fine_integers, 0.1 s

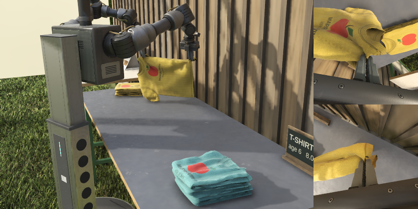R 717 -156 311, 31 14 -94, 21 -98 -8, 4. L 636 191 314, 37 2 -93, -7 100 -1, 4. Base. Camera -1005 -1460 673, 70 65 -29, 68 -74 -3
71656,-15639,31134,-29730,-2885,-4955,360,63632,19091,31418,-1006,27577,98,377,0,0,0

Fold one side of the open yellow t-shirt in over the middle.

69368,-16152,28729,-29857,-2864,-4289,69,61297,18678,28911,-1045,27911,-47,85,0,0,1
